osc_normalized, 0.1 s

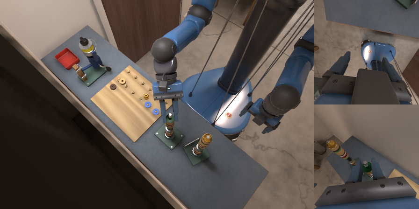R 586 15 250, 48 57 -66, 76 -65 0, 29. L 338 240 125, 0 0 -100, 0 -100 0, 94. Base. Camera 759 161 892, -25 -30 -92, -70 72 -5

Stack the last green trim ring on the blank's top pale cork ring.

[0.003, -0.001, 0.000, 0.000, 0.000, 0.000, 0.42, 0.000, 0.000, 0.000, 0.000, 0.000, 0.000, -1.00, 0.000, 0.000, 0.000]
